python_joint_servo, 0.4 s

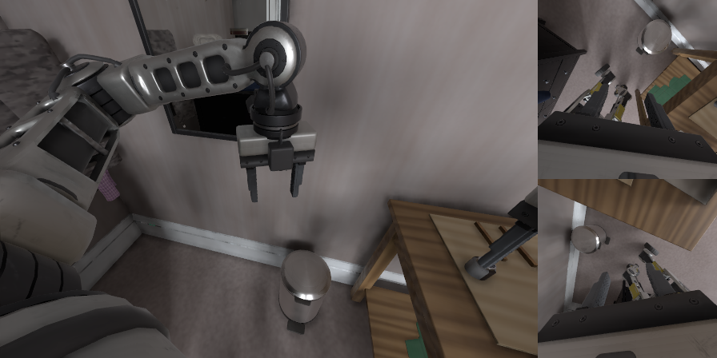R joints 102 49 -80 121 107 -102 115, 346 -167 1086, -1 0 -100, -64 -77 0, 63. L joints 102 49 -81 122 -73 101 -64, 345 164 1085, 0 0 -100, 64 -76 0, 64. Torso joints 431. Base. Head 30 38. Camera 115 43 1316, 68 40 -62, 50 -87 0
right.servo_j([1.782, 0.850, -1.404, 2.116, 1.871, -1.774, 2.005])
right.gripper.move(0.063)
left.servo_j([1.787, 0.851, -1.411, 2.130, -1.275, 1.760, -1.122])
left.gripper.move(0.064)
torso.move(0.431)
base.move(0.000, 0.000, 0.000)
head.move(0.525, 0.663)

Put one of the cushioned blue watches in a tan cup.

right.servo_j([1.783, 0.850, -1.403, 2.118, 1.871, -1.775, 2.008])
left.servo_j([1.787, 0.856, -1.409, 2.134, -1.275, 1.760, -1.122])
base.move(0.020, 0.000, -0.071)
head.move(0.523, 0.663)
